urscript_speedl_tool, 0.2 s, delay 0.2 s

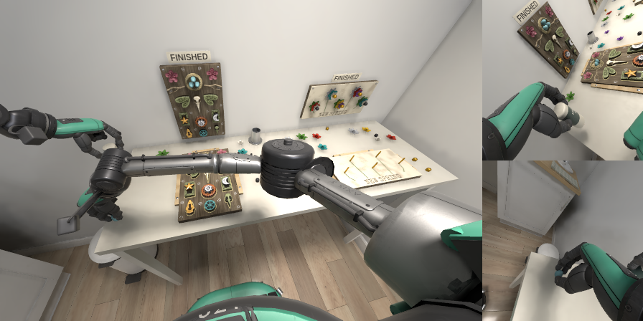R -346 430 198, 0 100 -1, -99 0 13, 9, tips 15 34 125, 24 57 126, 6 57 125, -10 41 61, -22 40 55. L -387 336 358, 5 99 10, -48 11 -87, 28, tips 15 -25 124, 23 -68 125, 6 -68 125, -10 -43 55, -22 -42 51. Base. Head -12 42. Camera 498, 1 72 69, 100 -1 0

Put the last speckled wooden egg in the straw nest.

speedl(in_tool([-0.208, -0.081, -0.015, -0.01, -0.01, -0.02]), a=5) # right
rq_move(255) # right
set_thumb([0.000, 0.000, 0.000]) # right
set_index([0.000, 0.000, 0.000]) # right
set_middle([0.000, 0.000, 0.000]) # right
set_ring([0.000, 0.000, 0.000]) # right
set_little([0.000, 0.000, 0.000]) # right
speedl(in_tool([0.000, 0.000, 0.000, 0.00, 0.00, 0.00]), a=5) # left
rq_move(221) # left
set_thumb([0.000, 0.000, 0.000]) # left
set_index([0.000, 0.000, 0.000]) # left
set_middle([0.000, 0.000, 0.000]) # left
set_ring([0.000, 0.000, 0.000]) # left
set_little([0.000, 0.000, 0.000]) # left
set_base([0.000, 0.000, 0.00])
set_head([0.00, 0.00])
